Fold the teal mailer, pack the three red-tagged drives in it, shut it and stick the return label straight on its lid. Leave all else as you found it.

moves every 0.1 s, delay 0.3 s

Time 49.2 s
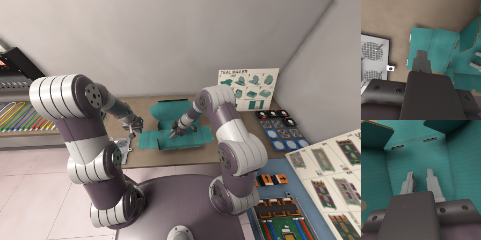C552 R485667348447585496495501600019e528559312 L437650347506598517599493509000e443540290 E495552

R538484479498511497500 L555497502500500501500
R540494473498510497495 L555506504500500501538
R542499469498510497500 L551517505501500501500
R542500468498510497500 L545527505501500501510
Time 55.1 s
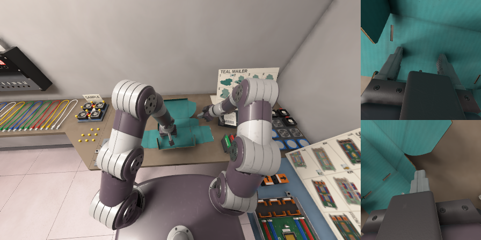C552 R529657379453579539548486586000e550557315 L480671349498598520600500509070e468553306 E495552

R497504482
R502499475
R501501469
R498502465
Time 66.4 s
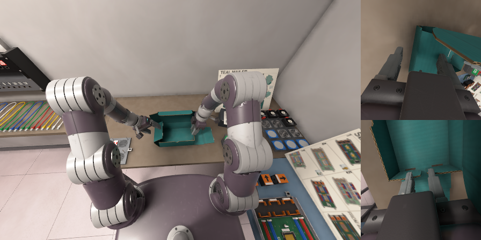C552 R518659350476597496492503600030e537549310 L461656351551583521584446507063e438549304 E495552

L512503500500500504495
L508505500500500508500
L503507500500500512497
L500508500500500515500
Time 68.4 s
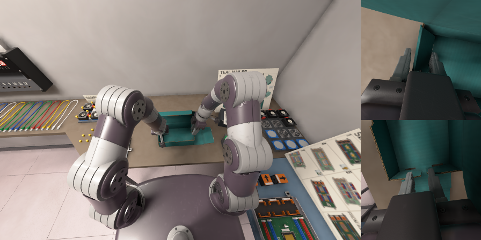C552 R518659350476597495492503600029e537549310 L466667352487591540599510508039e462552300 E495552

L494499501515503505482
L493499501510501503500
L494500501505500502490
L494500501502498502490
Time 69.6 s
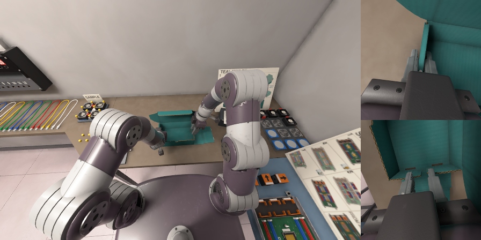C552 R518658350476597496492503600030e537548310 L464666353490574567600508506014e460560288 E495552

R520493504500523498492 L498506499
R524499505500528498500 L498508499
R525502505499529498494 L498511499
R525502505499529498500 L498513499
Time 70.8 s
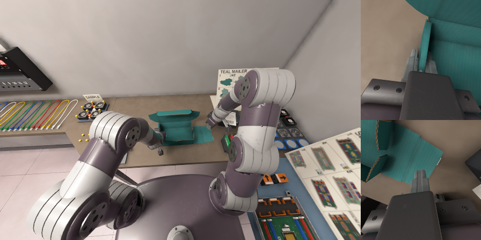C552 R544656354486598514580503560000e546544306 L463668354492575566600504507014e459562288 E495552

R516518504500528497500
R510521503500519498500
R506523502500509499500
R502520501
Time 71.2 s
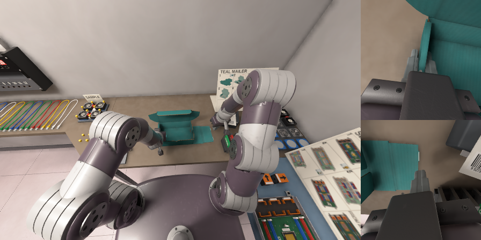C552 R553660356496598517598501522000e549546308 L463668354492575566600504507014e458562288 E495552

R500515500500501500500
R499511501
R499508501
R499505501
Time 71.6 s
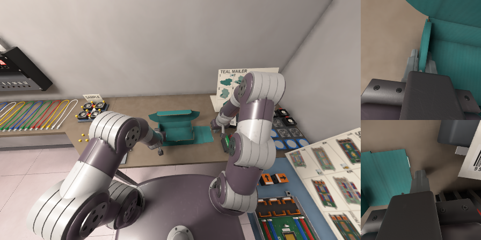C552 R555669356499599517600500509000e550551314 L463668354493575566600504507014e458562288 E495552

hold
hold
R500502501
R500503501
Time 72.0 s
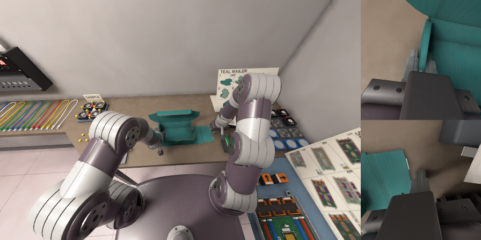C552 R555671356499598517600500508000e551553316 L463668354493575566600504507014e459562288 E495552

hold
L497513500
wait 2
R500502501 L497508500
R498501501 L497503500
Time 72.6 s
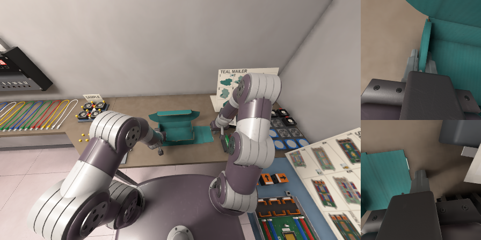C552 R556671356499598517600500508000e551553316 L464668354492575565600504507014e459562289 E495552

R493500502500501500500 L497502500
R487500503500502500500
R487500502
R490499501
R494496500
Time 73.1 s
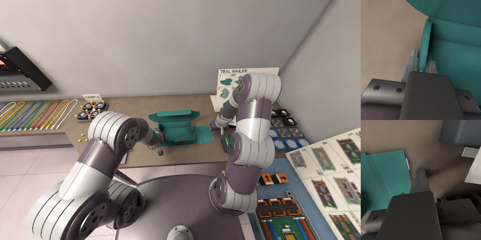C552 R554671356499599517600500508000e550553315 L463668353492575566600504507014e458562287 E495552

R495491499
R493487499
R492485499
R491485499
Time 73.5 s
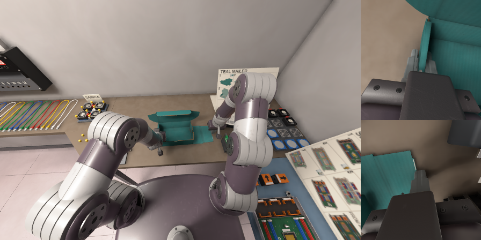C552 R551670356500599517600499506000e547552314 L463668353492575566600504507014e458562287 E495552

R490486499500500503500
R489488498500500504500
R488489499500501505500
R488489499499501505500
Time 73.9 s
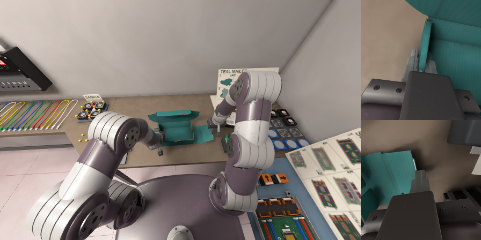C552 R550665357500599517600499506000e546549311 L463668353492575566600504508014e458562287 E495552

R490490499499500505500
R503496500498500505500
R516504501497500505500
R521514502497500505500
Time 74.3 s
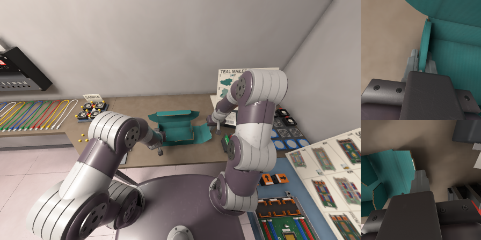C552 R546660356495598517600504506000e546546308 L463668353492575565600504508014e458562287 E495552

R518520501499500505500
R511522500
R505521499
R501512500
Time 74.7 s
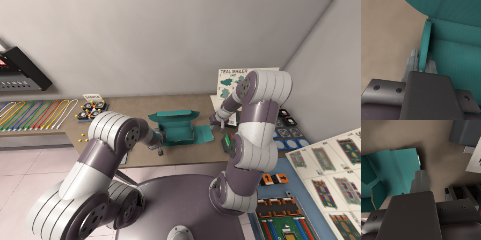C552 R552662357487598513599512506000e552550311 L463668353492575566600504507014e459562287 E495552

R500504499
hold
hold
hold
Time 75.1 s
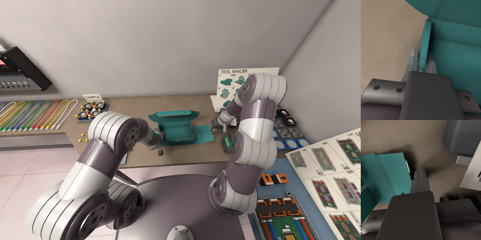C552 R554669357486598513599514506000e554554315 L463668353492575566600504507014e459562287 E495552

R500500500
R496501500500500501500
R490504501500500503500
R488502501499500505500
R491496500499500508500
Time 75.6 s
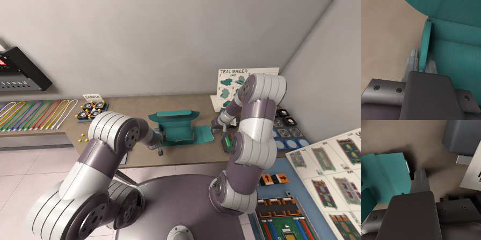C552 R554669357486598513599514506000e554553315 L463668353492575566600504507014e459562287 E495552

R493490499499500510500
R492488499499500511500
R491487499499499511500
R490487499499499511500
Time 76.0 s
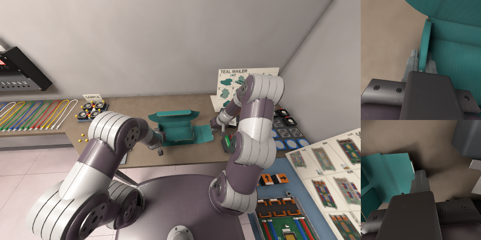C552 R550670357479597512598520506000e554554316 L463668353492575566600504508014e459562287 E495552

R490487500499500510500
R490486500499500509500
R488484500500500506500
R485481500501501504500
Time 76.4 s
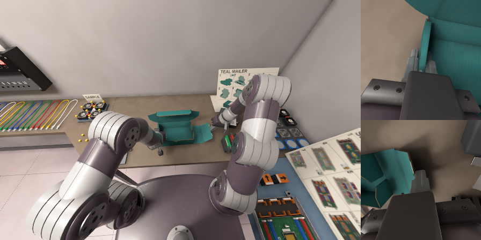C552 R547664357464593510593535506000e557554314 L463668353492575566600504508014e459562287 E495552

R483481501501501503512
R482483500501501503500
R481488500502501503517
R481492500502501502500
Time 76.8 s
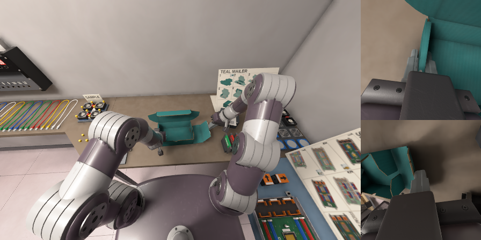C552 R542658357456589511590544505000e556551312 L463668353492575566600504508014e459562287 E495552

R481496500502501501516
R481498500502501500500
R482500501501501500515
R483501500500501502500
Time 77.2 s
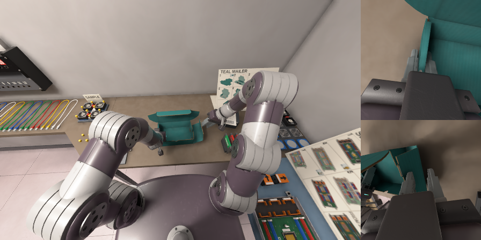C552 R535652357453587513588547506028e553548308 L463668353491575566600504508014e459562288 E495552

R483503500500501503512
R483504501500500504500
R483505501500500504500
R482505500499500505500
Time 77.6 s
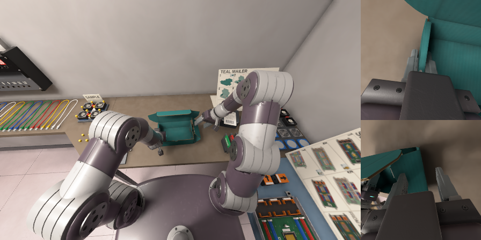C552 R527652357452587515588548505058e549547308 L463668353491575565600504508014e459562288 E495552

R482504499499500504493
R483503498
R486503498501500499487
R488503498501500497500
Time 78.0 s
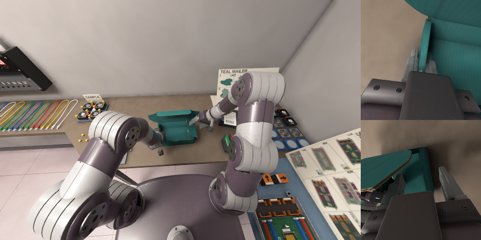C552 R520654357447584514585553505070e547549310 L463668353491575565600504508014e459562287 E495552

R491504499501500494495
R495506500501500489500
R499508500502500486497
R500509500502500485500
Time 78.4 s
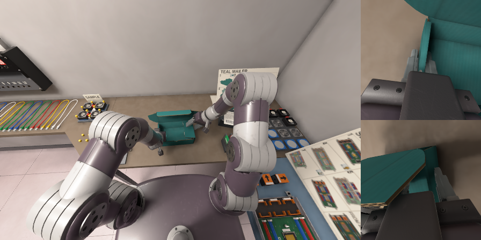C552 R514655357447584514585553505053e543550311 L463668353492575566600504508014e459562287 E495552

R501510500502500485495
R502511499502500483500
R502510499503501483497 L498501501503501503520
R501508500504501485500 L497498504502501506500
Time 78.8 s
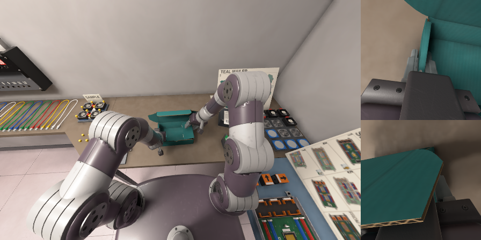C552 R513658357463591516593537506046e538548310 L463668353492575566600504508014e459562287 E495552

R501506500504500487500 L496496505502502507500
R502505500505500488500 L497493505500501507506
R502504500507500490500 L497491501497500505500
R502503499507500492500 L498490496494499504500
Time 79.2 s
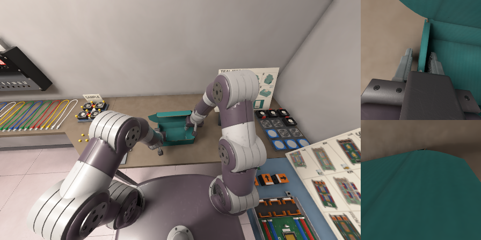C552 R513662357485597520599514506038e530548310 L463667353490575566599507507034e459561288 E495552

R502502499507500493500 L498490494493499503500
R502502500508500493500 L499490493493499503500
R503503500511500492500 L499485490490498502500
R504504500515499492500e499520474 L500478486486497500500
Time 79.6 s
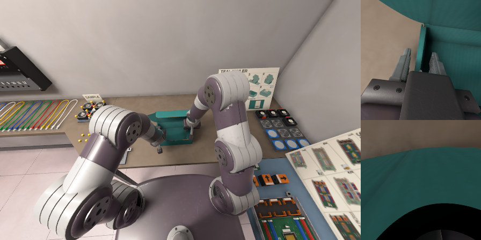C552 R513664357498596528600500507038e526549308 L462664354485577562599515506040e460558289 E495552

R504504500517498493500e501523472 L500475484485497496500e500478503
R503504500516498494500 L500477485486498493500
R503504500514498495490 L498479486488499491490
R503502500513498497490 L494482488491499490500
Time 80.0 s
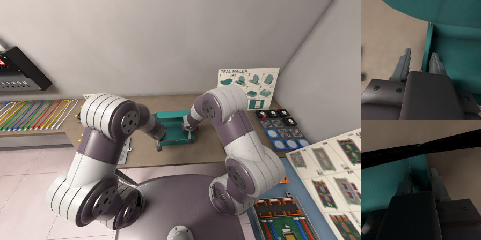C552 R514666357508590543599488506038e524555300 L461658350481585550598518506040e461548290 E495552

R504501500512498498490e503513488 L492484490492499490500e490492492
R504500500508498498490e501508495 L492484492493499488490e484492487
R505500499504499498490e500502500 L493483495495500485500e490496490
R506500499501500498490e500499502 L495483499497500483490e484496488
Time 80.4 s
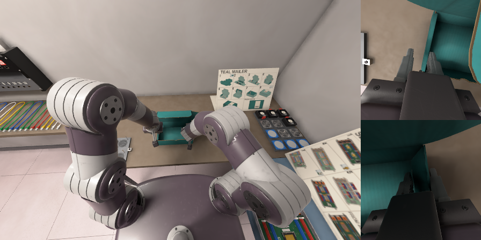C552 R515666358511578562598481506032e526563290 L460650344491594534600508506030e456538286 E495552

R505500499500501498490e498498504 L498483506501500482500e491499493
R504501499500501499490e498498505 L501485511504500483500e494500497
R503502499500501502490e500498504 L503489512506499488500e495500500
R502502499500501505490e503499501 L504492511506498492497e496500500
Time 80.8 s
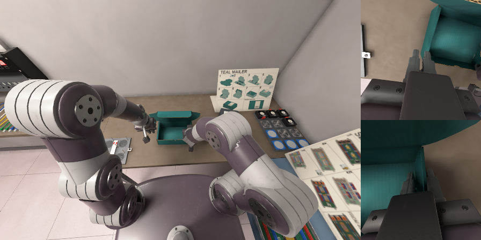C552 R516666359510572568598480507025e527565289 L457643342510596526599488507010e449535281 E495552

R501502499500501508490e506500499 L505494511506498494500e499500501
R502502498500501507491 L506494511506498495495
R502503498500500503494e502500503 L506494510506498495500
R502504499e497500507 L505493509506498494500e500502497
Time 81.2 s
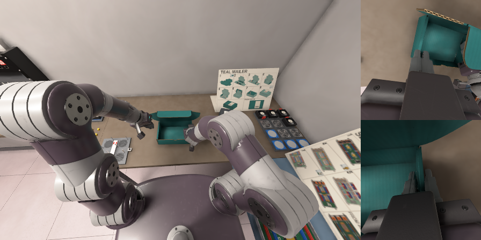C552 R516665359505573568599487506018e529564288 L458638346527590533595469506004e446535280 E495552

R501505499e496501508 L505493510506497494500e498500502
R501507499e496502508 L504494511506497495500e499497503
R502509499e496504509 L504495510506498495500e499500504
R502512499e496506508 L504496509505498495500e499501502
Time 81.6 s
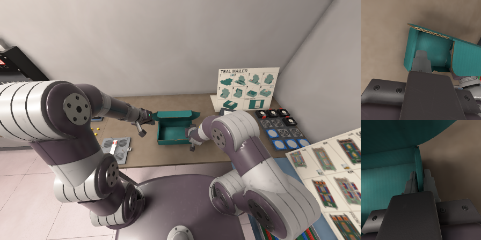C552 R516665359499573568600496506015e530563289 L460634352534584542592460506000e445535281 E495552

R502514499e496508508 L502497506503499497500e500501501
R502516498e496509508 Le500500499
R501517499
R501518499
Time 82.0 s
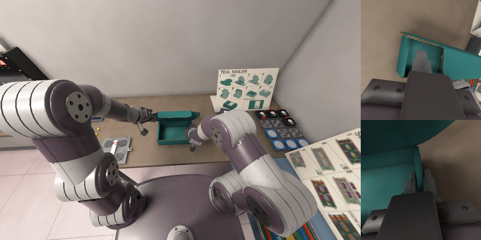C552 R516666359499572569600496506015e530564291 L462633356537579549589454506000e445536282 E495552

hold
hold
hold
hold
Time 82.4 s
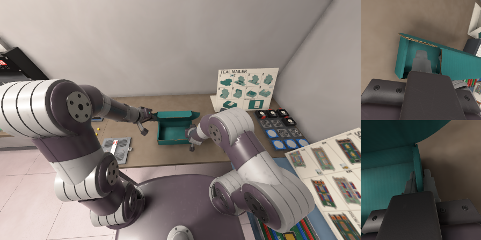C552 R516668360500574567600496505015e529564292 L462633356538578550588453505000e445536283 E495552

hold
hold
L501500503
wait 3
R502509500 L500499522500501500500
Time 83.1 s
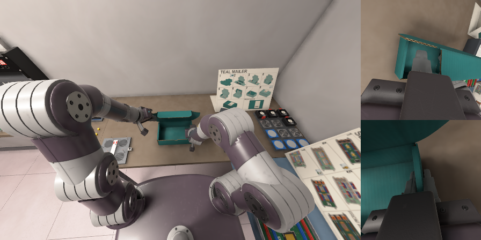C552 R516668359499574567600496505014e529564292 L462633356538578550588453505000e445536283 E495552

R502504499 L500498540500502500500
R502503500 L500500538
L500500527
L500502521501500500500
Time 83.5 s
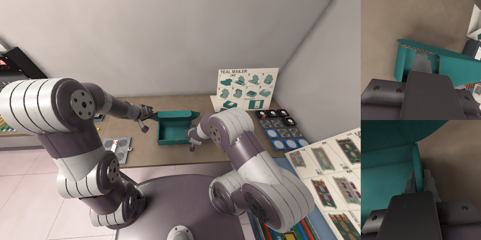C552 R516668359500574567600496505014e529564292 L462632362539578550588453505000e445537285 E495552

L499504519
L499503512
R502502500502499498520 L500500502
R502498502502500495500 L501495486
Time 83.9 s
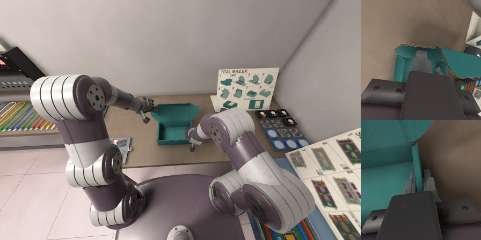C552 R516668359500574567600496506014e529563291 L462634374539578549588453504000e444542295 E495552

R503492503501502491526 L501493472500500500500
R505485499496502489500 L494495467496502502500
R506481491489502490500 L486501467492504503525
R504478486485503493500 L480511465488505505500
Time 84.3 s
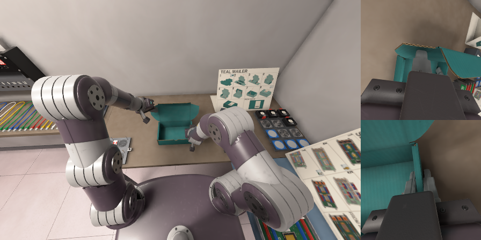C552 R517667359502575567600493505015e529563291 L462633371539578549588453504000e444541294 E495552

R502475484483503497500 L478519462485506506531
R502475483484503501500 L481524466486506505500
R504476483485502505500 L485525474488505504513
R509477485490501505500 L489524480490505504500
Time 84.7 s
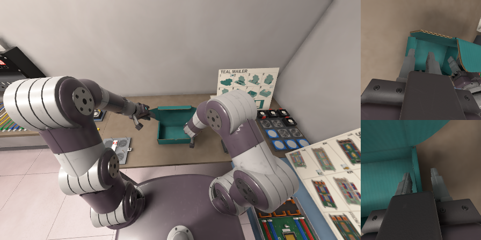C552 R518659355513584554598483504040e526552294 L456635357537585537591458504040e443538287 E495552

R516476489495501503493 L491520484492504504500
R529477486499500502500 L495512489495502503500
R540479481500500503487
R542486480500500503500 L501500497
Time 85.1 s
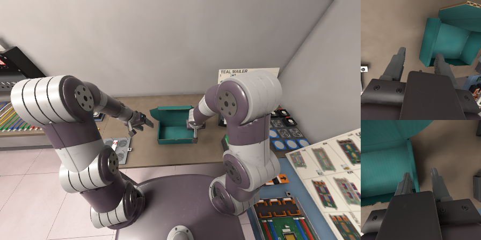C552 R521648349509592538599489504040e529539292 L450646347534592520593464503060e440540290 E495552

R537494483501500502500
R532498486501500502500 L500500500
R530499486500500502497
R528500487
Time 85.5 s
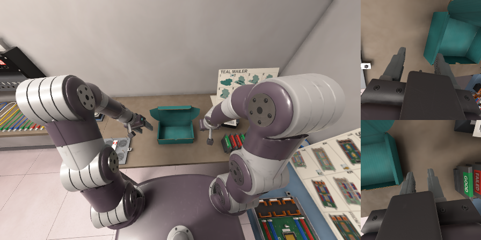C552 R538642342505592539600493505027e540533279 L448647346533593517594466504060e439541292 E495552

R528500489500500501500
R528501491501500502500
R528502491501500502500
R531505491501500502500
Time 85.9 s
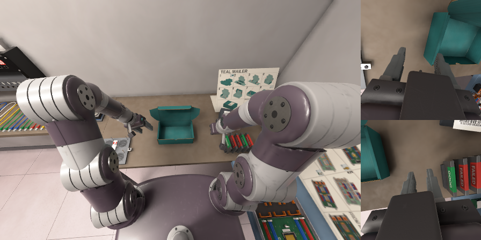C552 R549642337502592539600495505024e543533274 L448648346533593517594466504060e439541292 E495552

R537507492501500502500e509509503
R535508495501500502500e512506510
R528508497e512503512
R521506499e511502512
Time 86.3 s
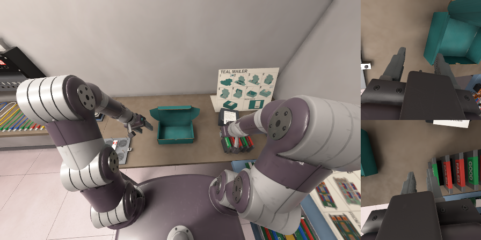C552 R560643334499592540600499505024e544536270 L448648346533593517594466504060e439541292 E495552

R516505499
R510503499
hold
hold
